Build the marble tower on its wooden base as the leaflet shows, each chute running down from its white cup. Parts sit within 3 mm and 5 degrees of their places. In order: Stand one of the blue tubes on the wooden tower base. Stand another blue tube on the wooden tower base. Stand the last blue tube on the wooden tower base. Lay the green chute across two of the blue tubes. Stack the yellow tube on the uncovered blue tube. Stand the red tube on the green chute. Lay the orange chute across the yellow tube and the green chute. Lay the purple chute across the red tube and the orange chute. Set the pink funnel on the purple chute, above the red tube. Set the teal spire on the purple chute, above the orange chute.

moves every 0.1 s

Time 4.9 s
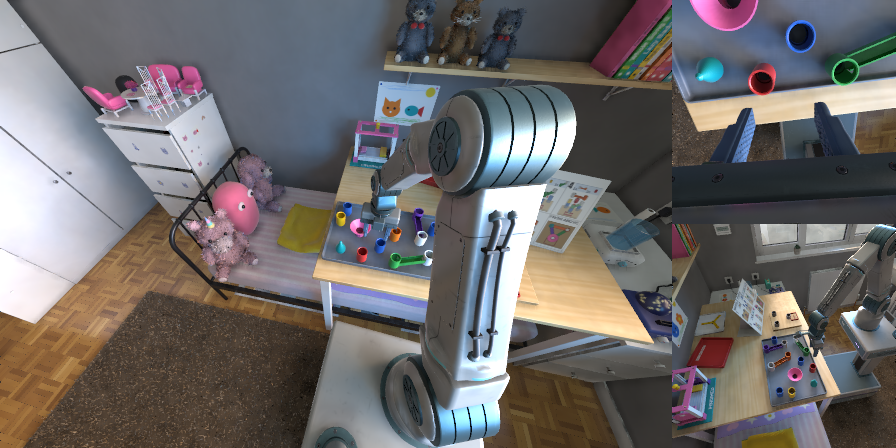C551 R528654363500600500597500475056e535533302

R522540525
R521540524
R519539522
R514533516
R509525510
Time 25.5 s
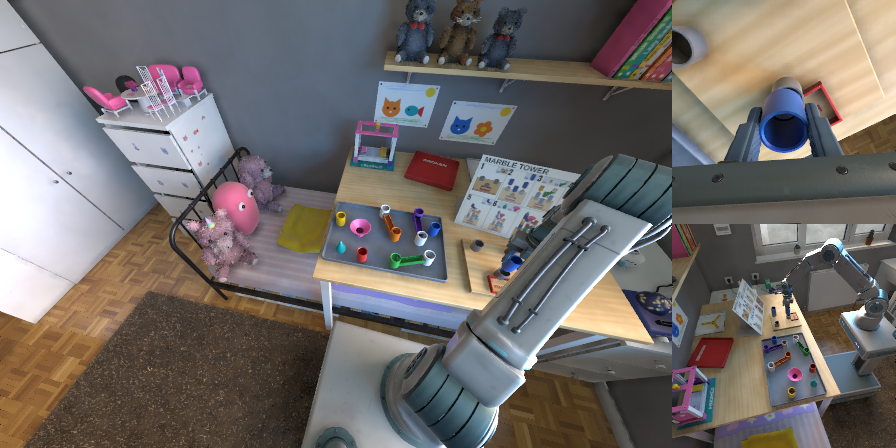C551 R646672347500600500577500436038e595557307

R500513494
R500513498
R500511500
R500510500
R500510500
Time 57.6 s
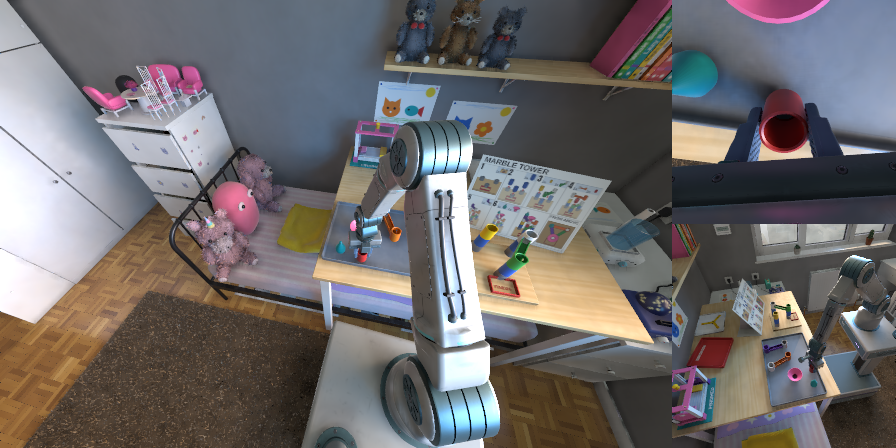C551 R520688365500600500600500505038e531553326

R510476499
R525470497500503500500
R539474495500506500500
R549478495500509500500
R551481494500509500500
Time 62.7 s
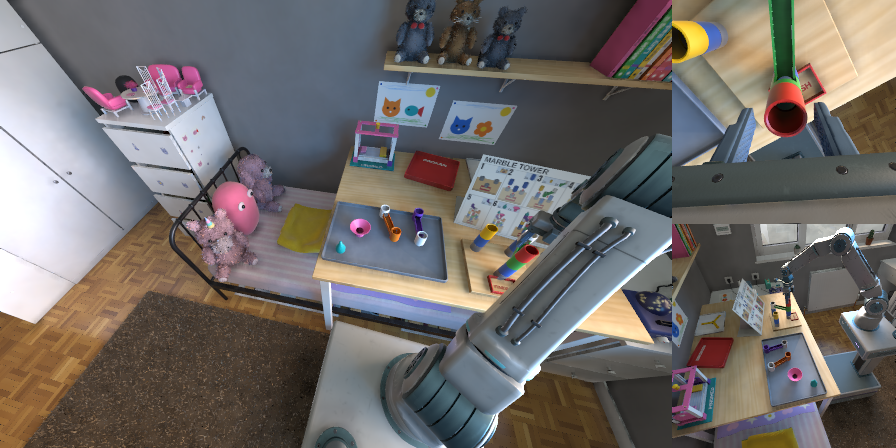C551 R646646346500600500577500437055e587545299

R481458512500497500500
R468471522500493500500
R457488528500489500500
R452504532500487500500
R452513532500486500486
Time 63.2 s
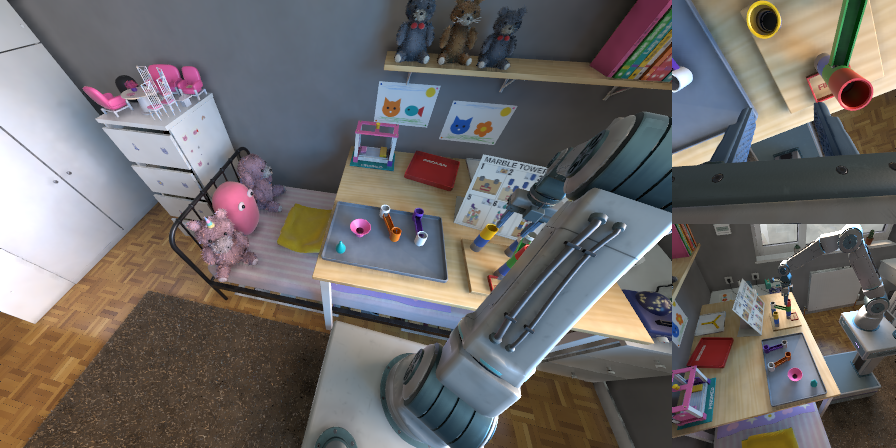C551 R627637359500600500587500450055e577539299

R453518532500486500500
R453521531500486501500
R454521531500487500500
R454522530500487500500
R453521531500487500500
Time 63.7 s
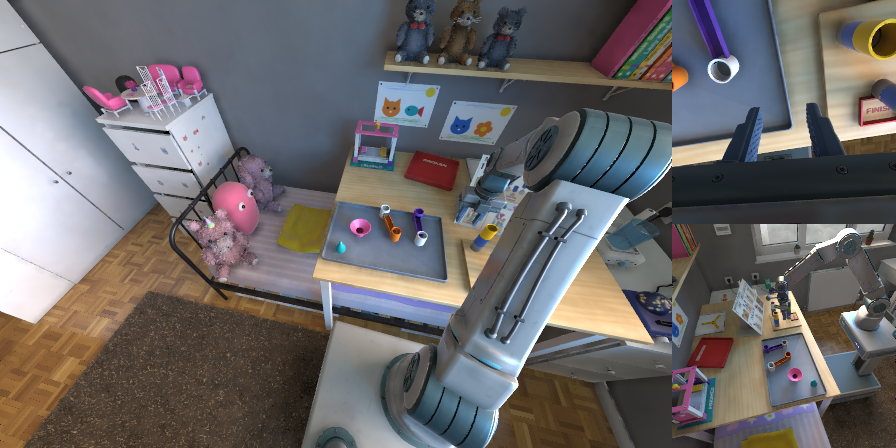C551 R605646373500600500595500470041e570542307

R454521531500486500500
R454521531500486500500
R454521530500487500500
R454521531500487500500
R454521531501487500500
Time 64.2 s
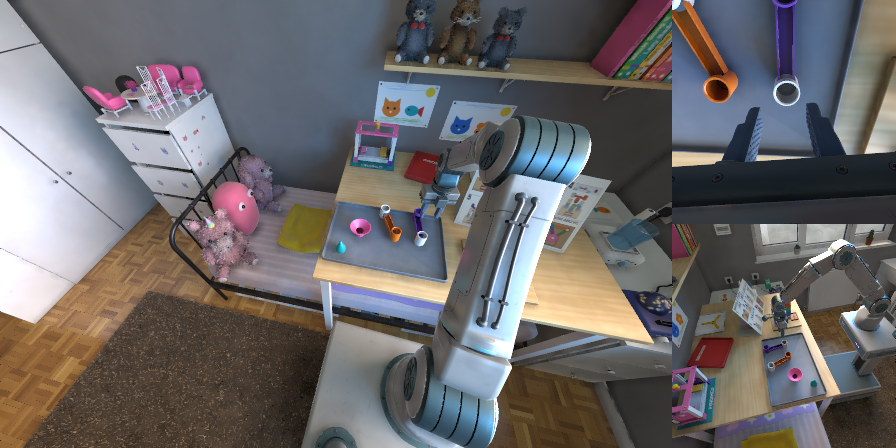C551 R578658390500600500600500496041e564549319

R454521531501486500500
R455522530500486500500
R455523530500487500500
R458524529500488500500
R467523522501491500500
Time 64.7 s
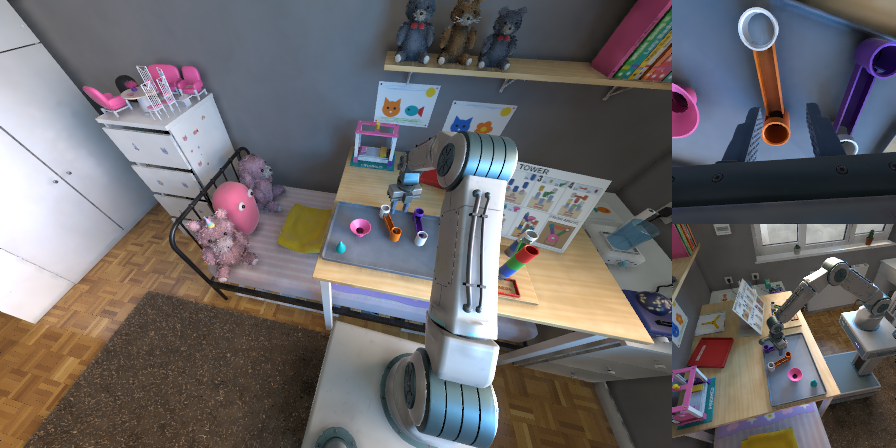C551 R556669405500600500598500519041e555561332

R478520514501494500500
R489512507
R496505503
hold
hold
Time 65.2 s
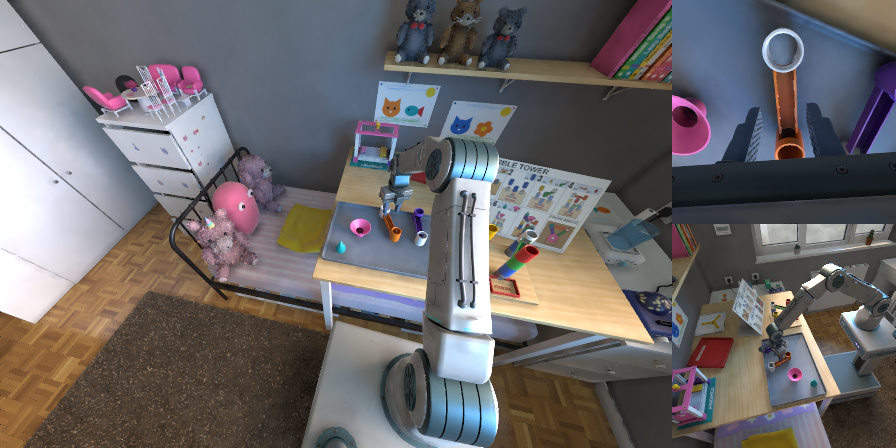C551 R552673408500600500597500523041e552566336

hold
R502514500
R503526501499500500500
R503534501
R501531501
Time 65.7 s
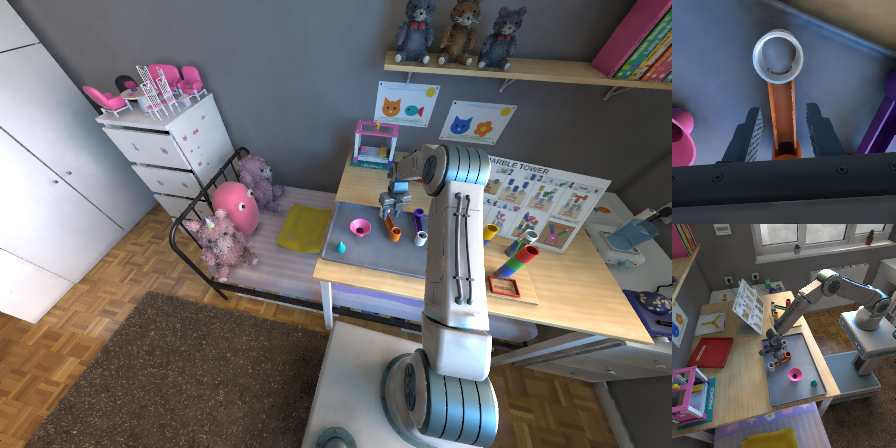C551 R552683408500600499597500523041e553571338

R500526499
R500520499
R500511500
hold
hold
R500501500500500500473
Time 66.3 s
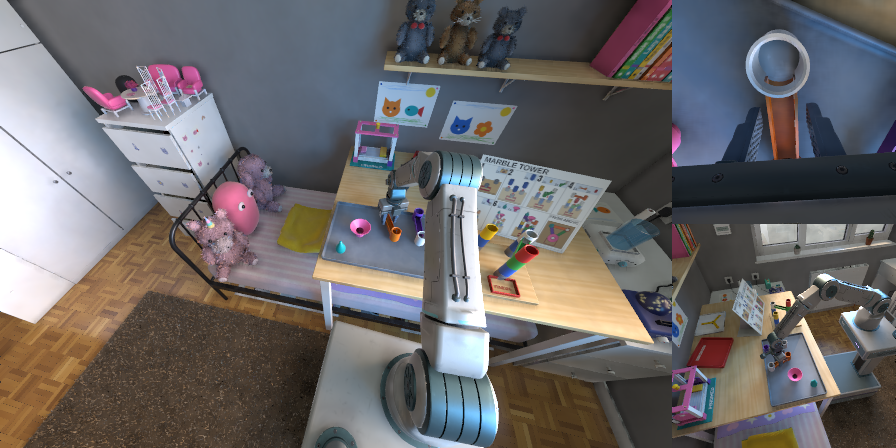C551 R552689408500600500597500523041e553576341

hold
hold
hold
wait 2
R501487500
R503473499
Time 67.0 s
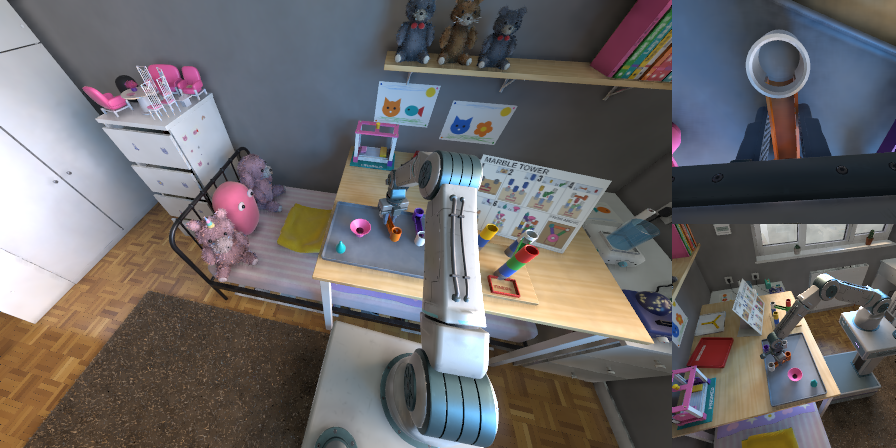C551 R552688408500600499597500523025e553575340

R514462496500497500500
R526461493500493501500
R537464491500488501500
R543469489500484500500
R546474489500483500500
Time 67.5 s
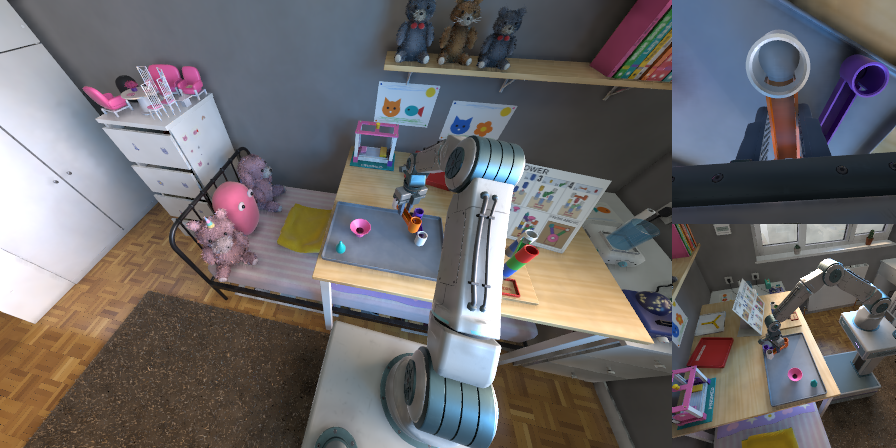C551 R566669405500600500593500537025e562563332

R548477488499483500500
R549480488500483500500
R549480488500482500500
R549481488500482500500
R550481487499482500500
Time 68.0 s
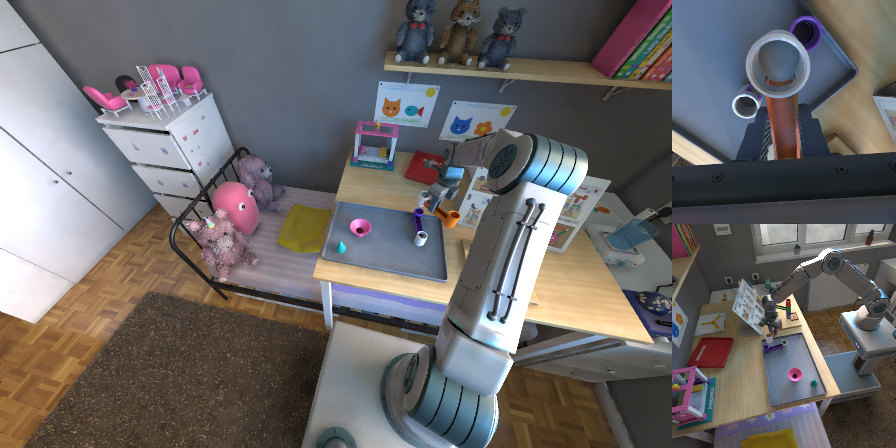C551 R591657399500600500577500564025e576558323

R549482487500483500500
R549481488500483500500
R549481488500483500500
R550481488500482500500
R550482487500482500500
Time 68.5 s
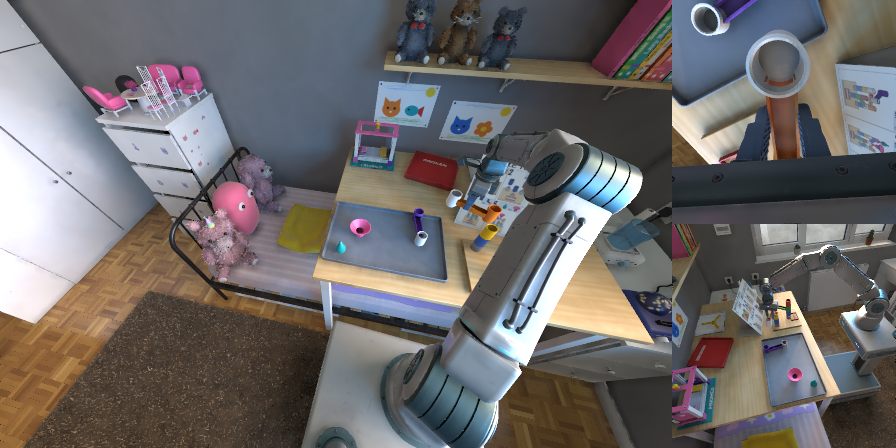C551 R617647392500600500553500585025e588559315

R550483487500483500500
R550485487500483500500
R550489488500483500500
R549499488500485500500
R545509489500489500500
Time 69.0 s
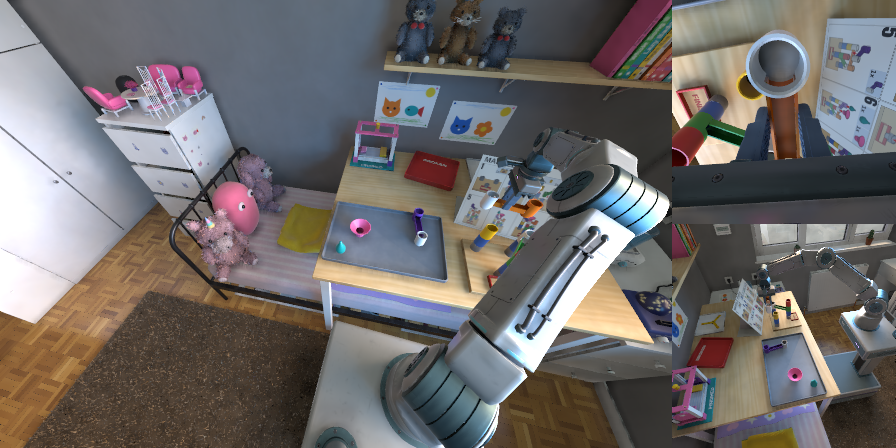C551 R640640387500600500528500596025e599566312

R531518492500494499500
R514522496
R503515500
R500507500500500500500
hold
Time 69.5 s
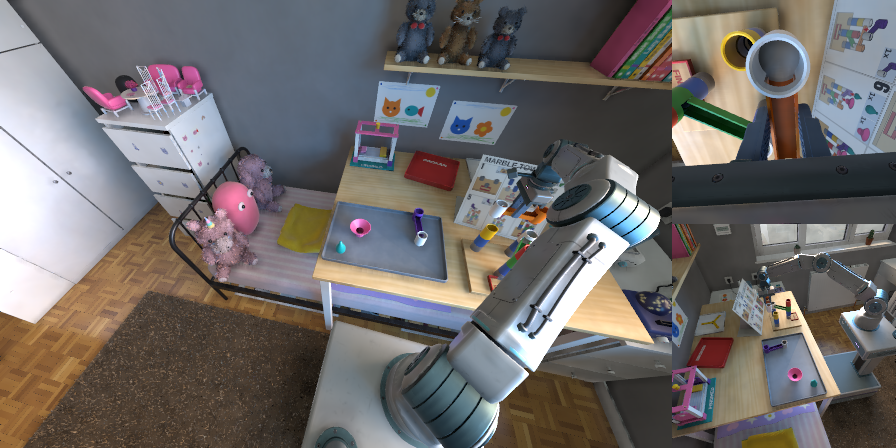C551 R651647384500600500520500598025e604572312

hold
hold
hold
R497503490
R495505480e501479481
R495506476
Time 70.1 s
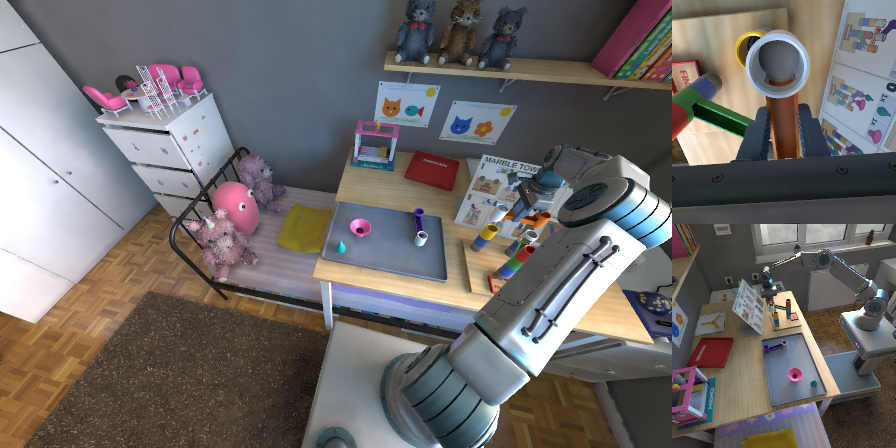C551 R650648379500600500520500598025e604569309

R496508479500499500500
R497511487
R498512493
R499512497
R500512499
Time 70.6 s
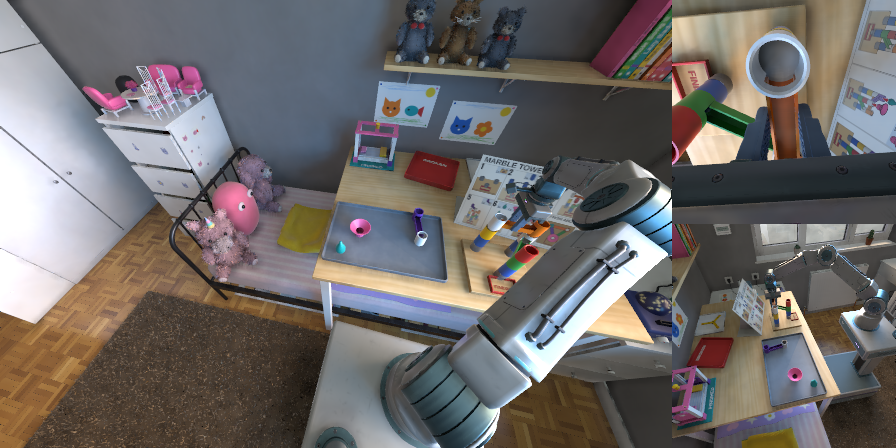C551 R649654374500600500519500598025e605565304

R500511500
R500511500
R499512500499500500500
R499514500
R499515500
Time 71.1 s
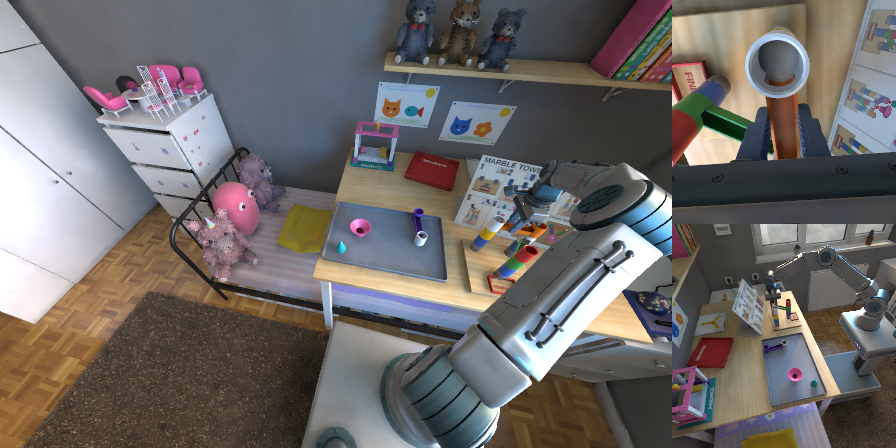C551 R649656375501600500520500598025e606567306

hold
hold
R500508500
R500503501500500500516
R500502501
hold
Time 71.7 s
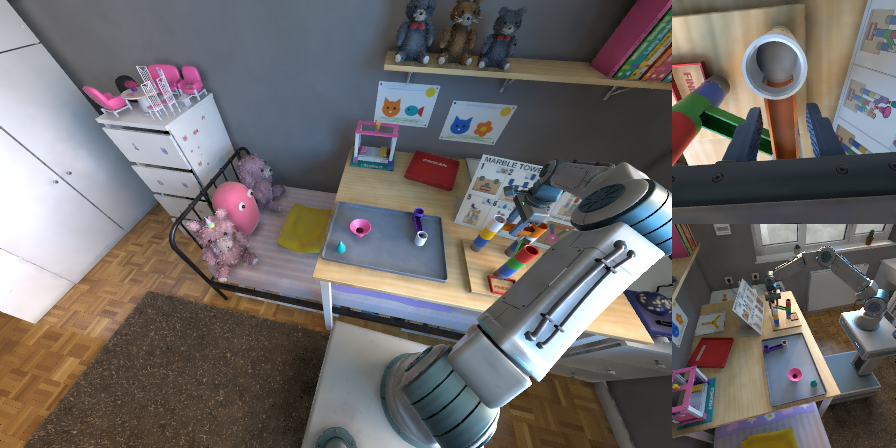C551 R649656374501600500520500598041e605566305

hold
R500498500
R500487500
R498474500
R492462502
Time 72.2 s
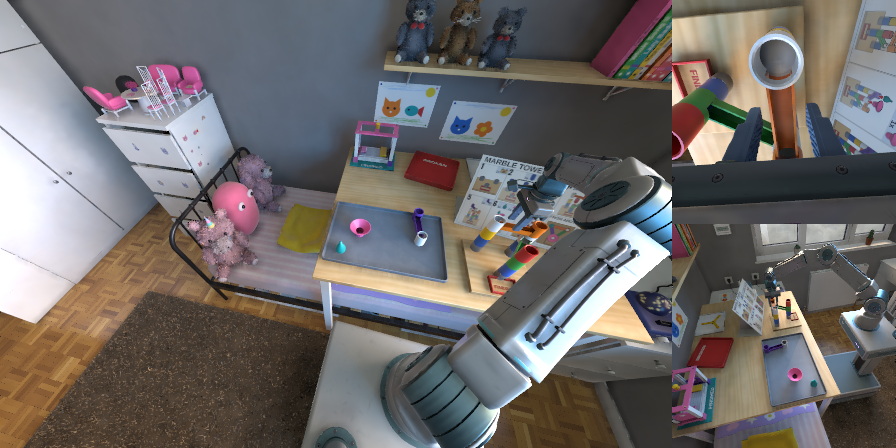C551 R649649374501600500520500598041e604564304

R484459505500503500500
R474472510500511500500
R465490512500519500500
R461506513500524500500
R462513513500525500500
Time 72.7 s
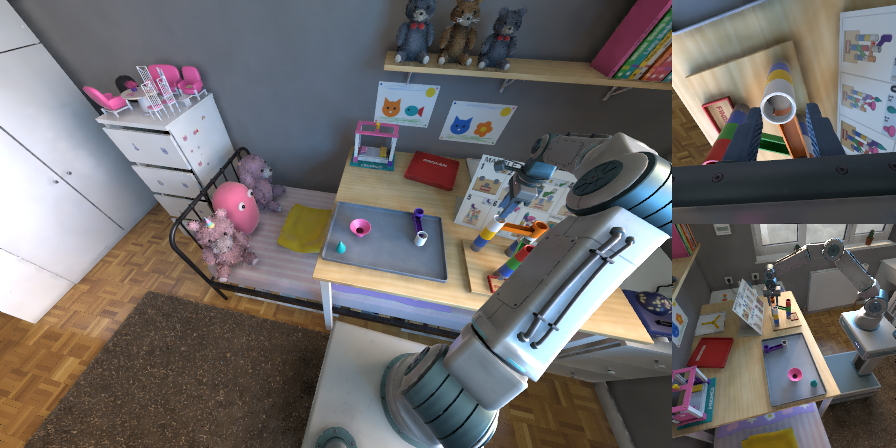C551 R633640380501600500546499589041e595555305

R463518513500525501500
R464520513500525500500
R464521513500525500500
R465521513500525500500
R466522512500525500500
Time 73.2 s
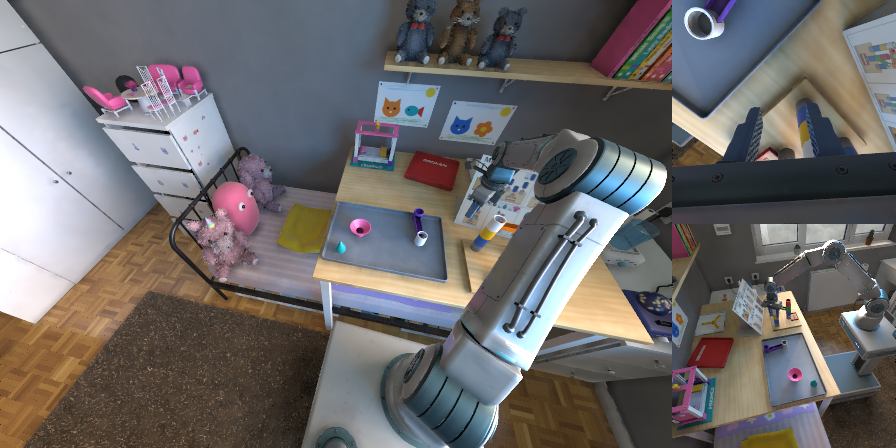C551 R615650386500600500580500560041e586554312

R465523512500525500500
R464522512500525500500
R465522512500525500500
R466522513501525500500
R466523512501525500500
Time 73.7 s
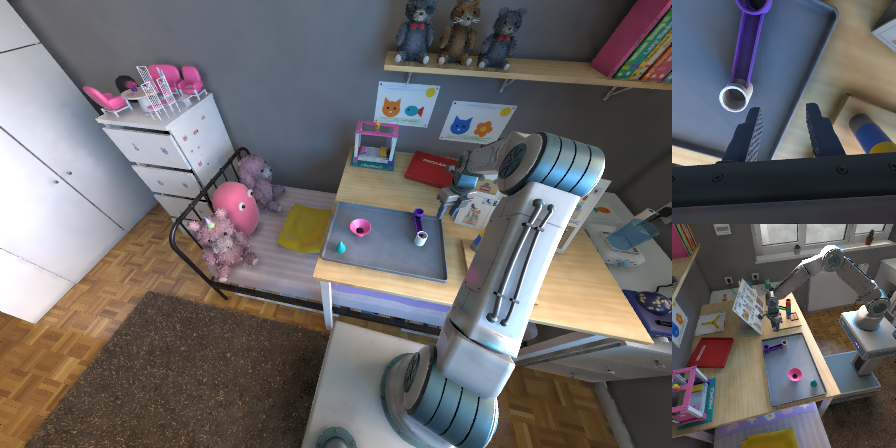C551 R597661392500600500598500520041e576556321

R466524512500525500500
R468525511500524500500
R474523510500518500500
R482520506500511500500
R491513503
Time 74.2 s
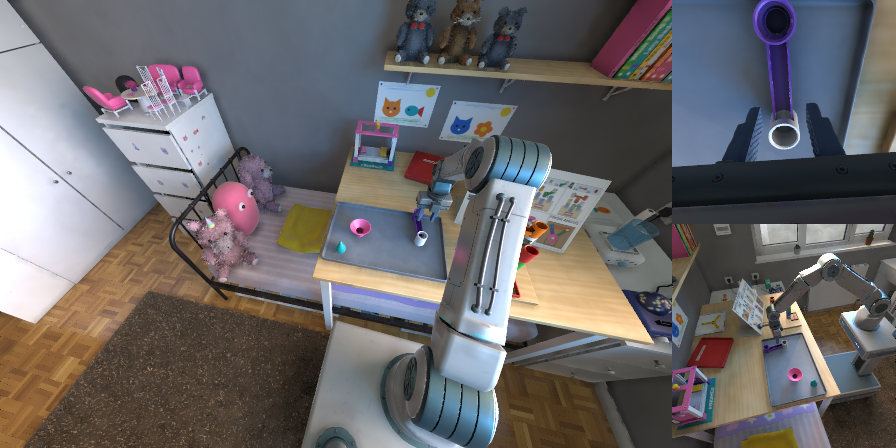C551 R583672397500600500599500488041e567561329

hold
hold
hold
R500514500500501500500
R501527501
R501535501
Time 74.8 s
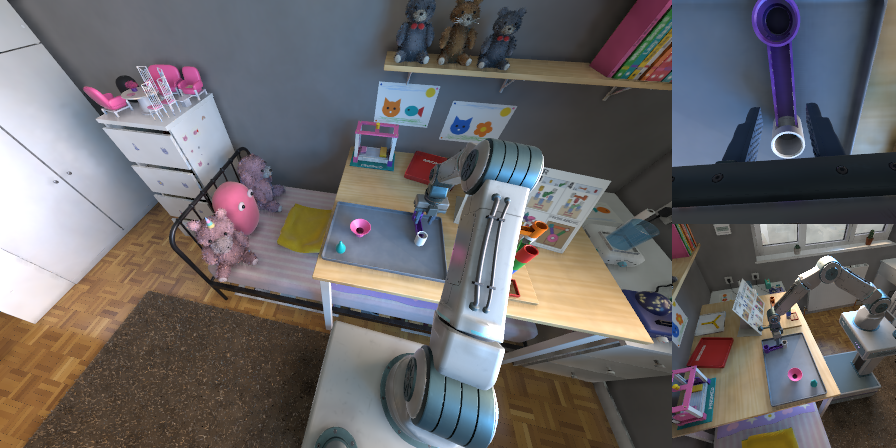C551 R583676397500600500599500487041e567565332

R501532501
R500526500501500500500
R500520500
R500511500
R500504500
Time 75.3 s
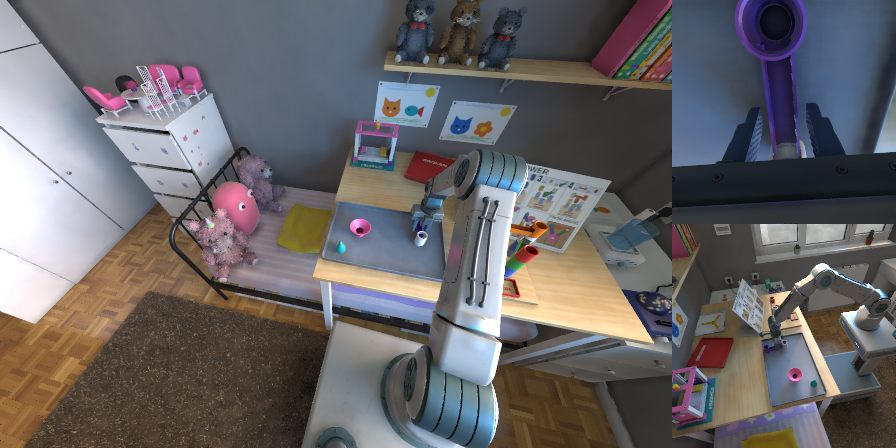C551 R583689397500600500599500487041e568572335

hold
R500501500500500500474
R500501500
hold
hold
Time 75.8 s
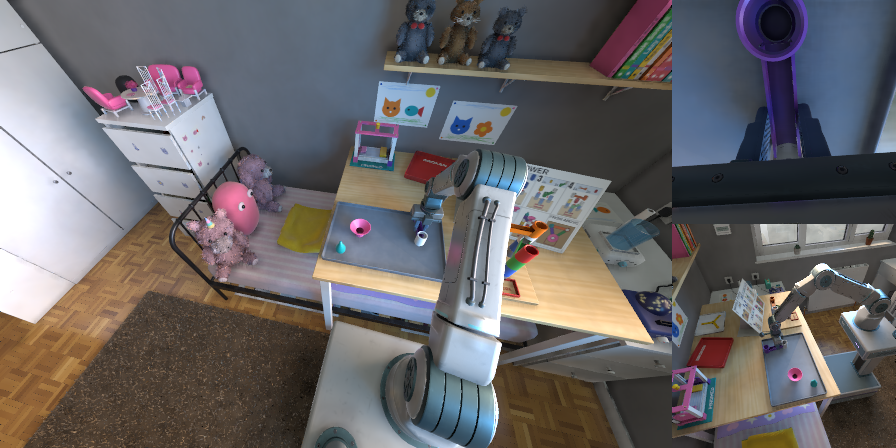C551 R583689397500600500599500487025e568572335

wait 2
R500498500
R500495500
R500491500
R500490500
R500488500
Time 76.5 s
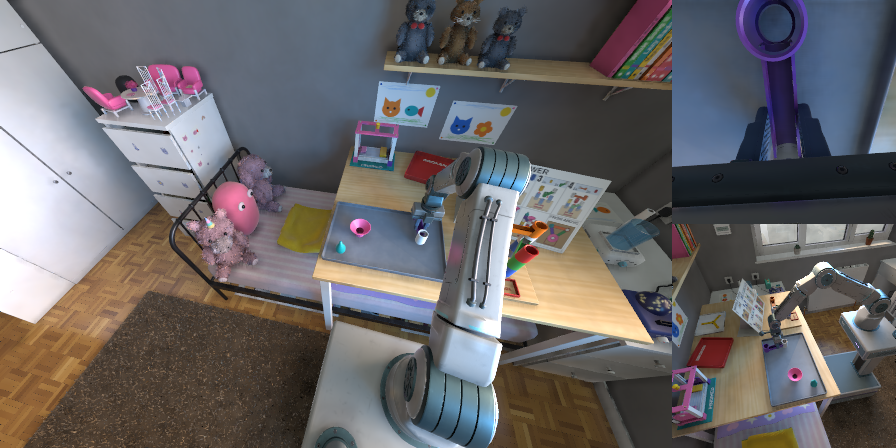C551 R583686397500600500599500487025e568570334

R501486499
R508483493500498500500
R516480485500495500500
R524476477500493500500
R528470473500492500500
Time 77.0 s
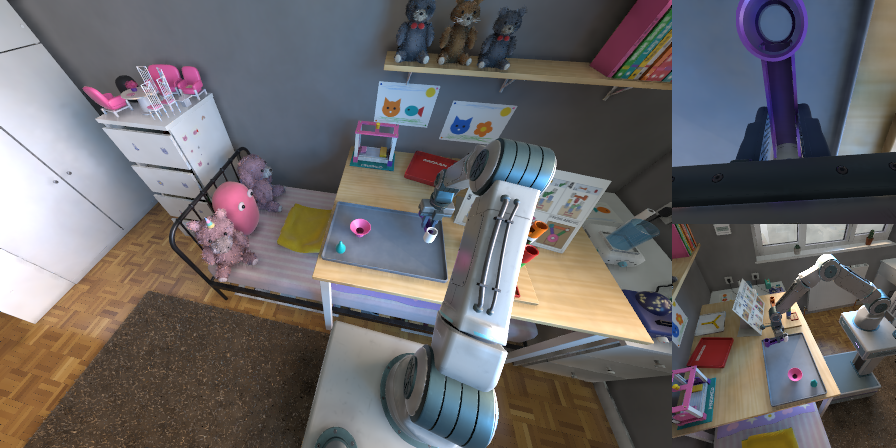C551 R589676392500600501600500493025e571562328

R530468470500491500500
R531467470499491500500
R531468470499491500500
R531468471500491500500
R530468470500491501500
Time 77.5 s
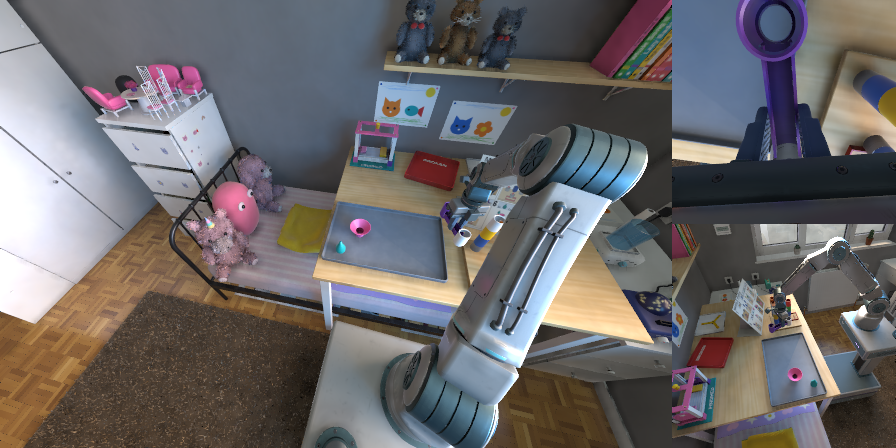C551 R603661378500600500600500508025e577549312

R530467470500491501500
R531468470499491500500
R531468470499491500500
R530469471500492500500
R529471472500492500500
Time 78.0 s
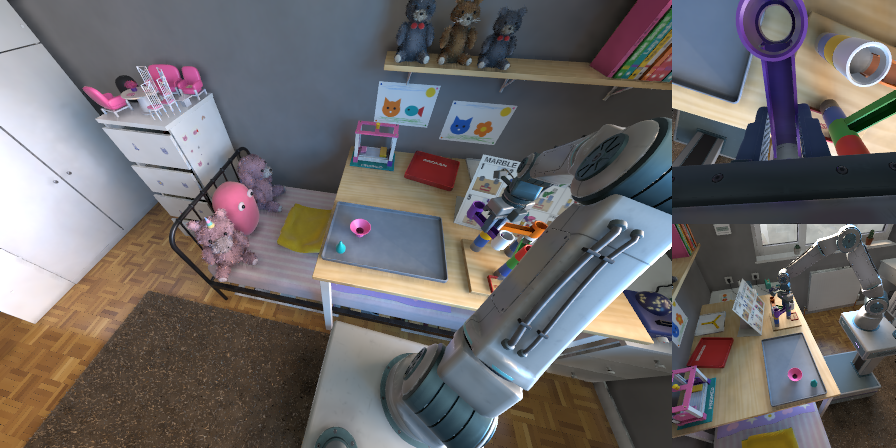C551 R621642362500600500597500525025e581540297

R524479477500494500500
R518487483500496500500
R509495491
R503499497
hold
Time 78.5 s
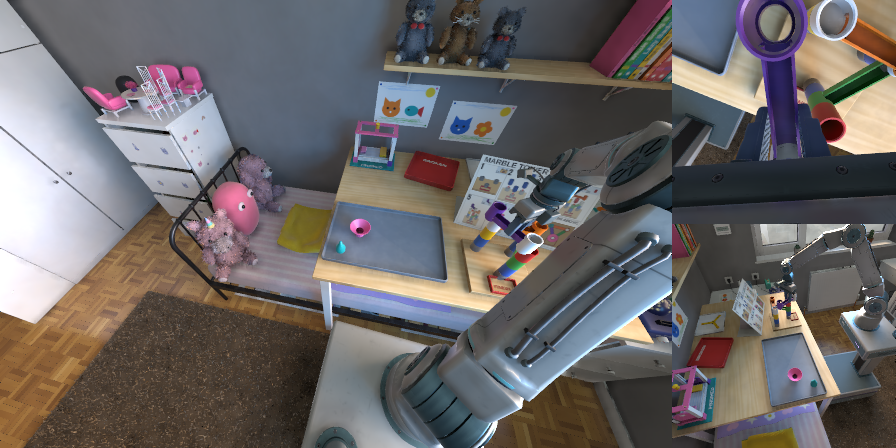C551 R628635354500600501595500531025e582538291

hold
hold
R513503504
R525505507
R531507509
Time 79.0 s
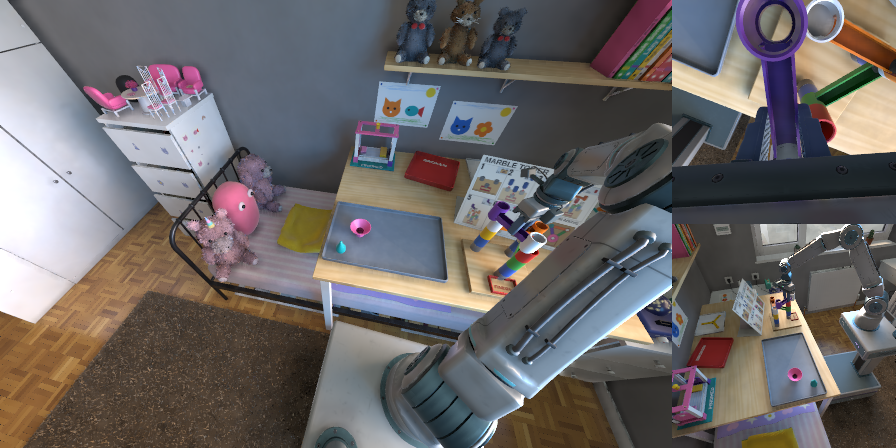C551 R633636356500600500595500531025e585540293

R528508508500499500500
R519510506
R512513503
R506513501
R502513500
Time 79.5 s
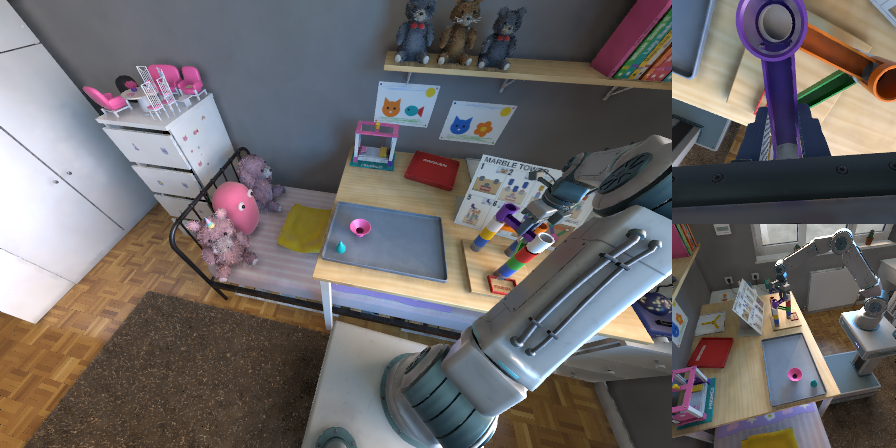C551 R642641358500600500595500532025e591547297

R500512500
R499512500
R499511499499500500500
R499513499499500501500
hold
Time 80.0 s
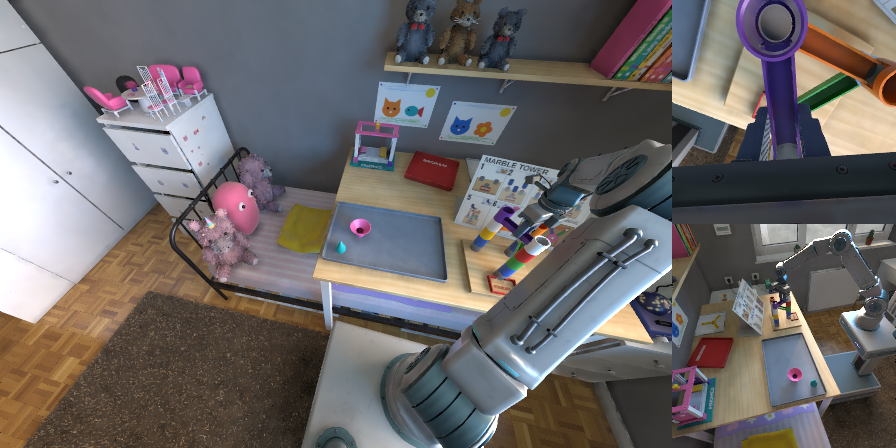C551 R643644359500600501595500532025e592548298

R500514499
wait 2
R500508500
R500503500500500500516
R500501500
hold
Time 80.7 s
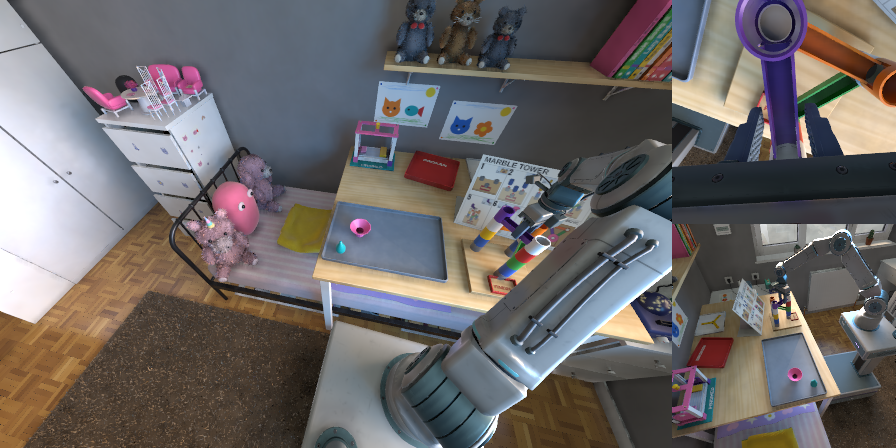C551 R642644358500600501595500532041e592547298

hold
R500499501
R498487501
R493476502
R476477507
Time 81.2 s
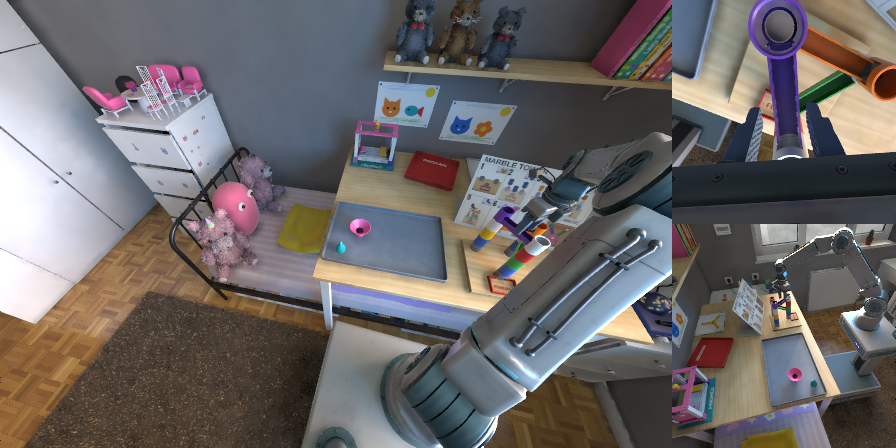C551 R641637359500600501595500532041e590545297

R458488512500501500500
R448501516500502500500
R446509516500502500540e478489502
R448515516500502500540e481493504
R448517516500502500540
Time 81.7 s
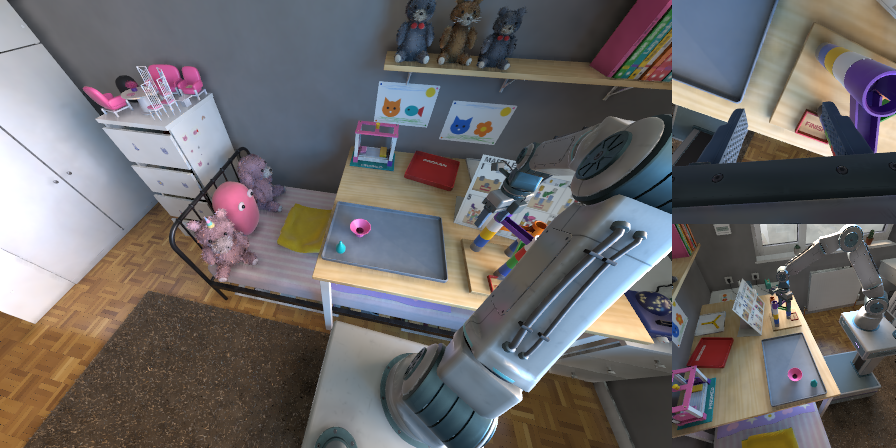C551 R614639367500600501596500528081e579540298

R448518516500503500530
R448518516
R449518516500502500500
R448518516500502500500
R448518516500502501500
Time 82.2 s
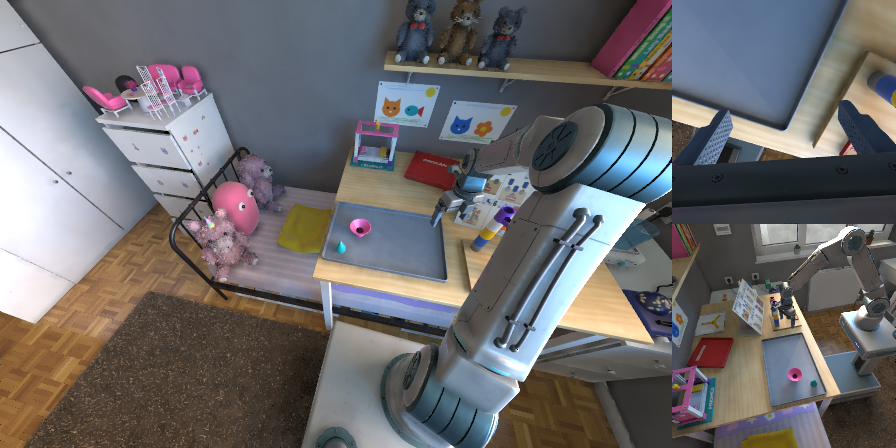C551 R590647374501600501597499525101e570540304

R448519515500502501500
R449519515500503500500
R449518516
R449518516500502500500
R449518516500502500500
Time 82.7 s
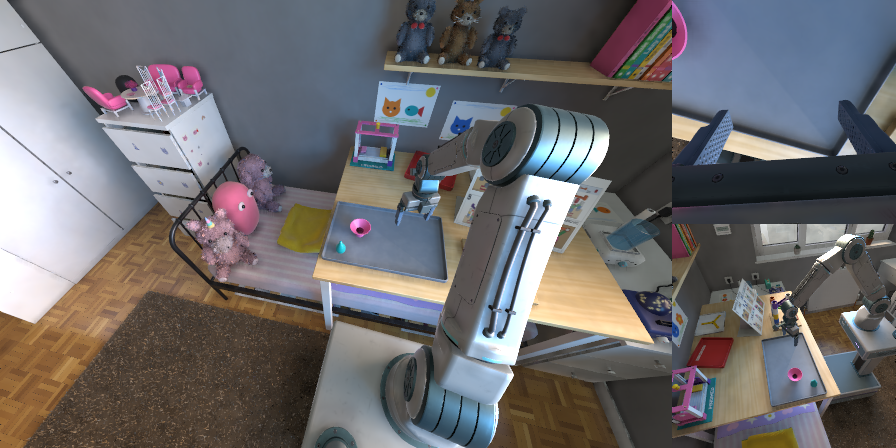C551 R561657383500600500598500520101e560543314

R448518516500502500500
R448518516500502500500
R448519516500502501500
R449520516500502501500
R450521515500502500500
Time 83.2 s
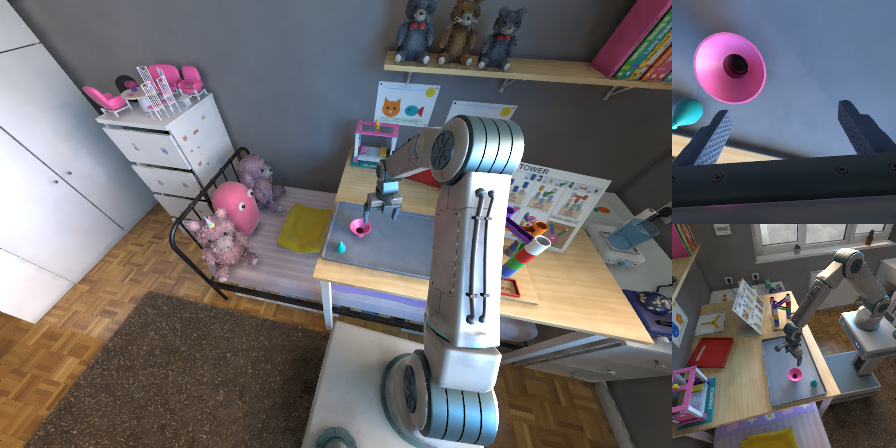C551 R534666391500600499599500517101e547551324

R453521514501502500500
R464520511501502500500
R476518507
R489512504
R496505501
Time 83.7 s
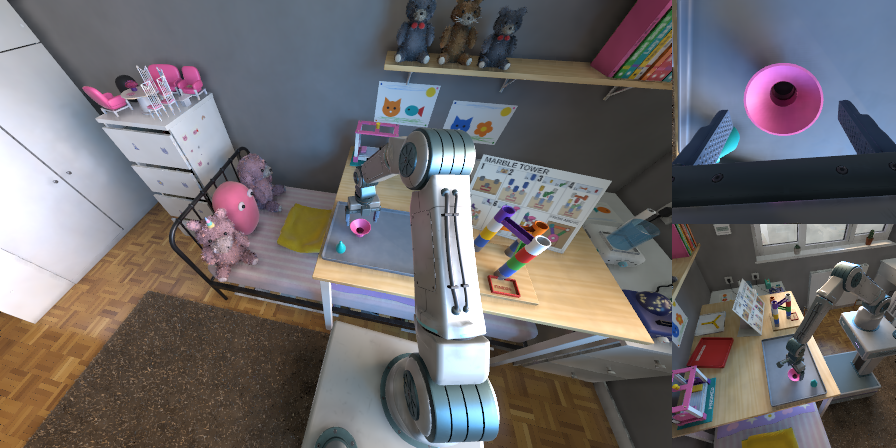C551 R520674395500600500599500515101e537559331

R500501500
hold
R500503500
R500513500
R500524500
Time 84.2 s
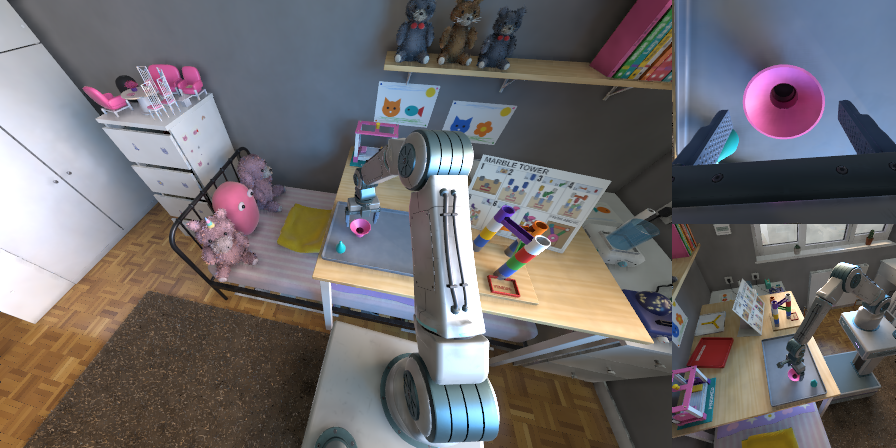C551 R520677395500600500599500515101e537559332

R500528500
R500522501
R501513500
hold
hold
